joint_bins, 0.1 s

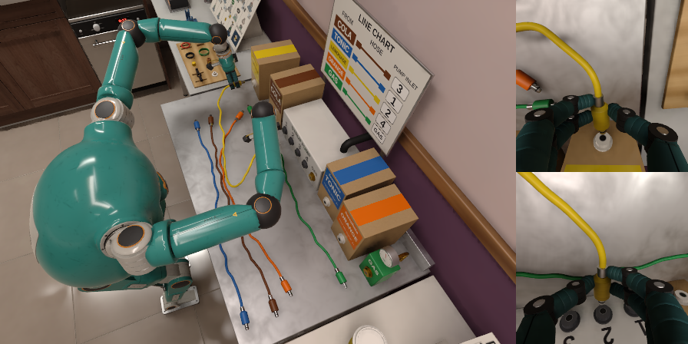R joints 118 36 -67 84 84 -85 -17, 568 58 72, 20 19 -96, -4 98 18, 13, tips 0 -16 144, 12 12 146, -12 15 146. L joints 127 96 -99 93 104 -74 -77, 555 420 72, 20 -4 -98, 17 99 -1, 13, tips 0 14 145, 12 -16 145, -12 -17 146. Torso joints 373. Base. Camera 263 -603 995, 20 51 -83, 93 -36 0

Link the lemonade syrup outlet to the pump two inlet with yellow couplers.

126 127 128 124 127 131 122 0 128 125 130 128 130 130 128 131 130 125 123 128 122 129 130 124 0 128 127 127 128 129 128 128 130 127 127 128 128 128
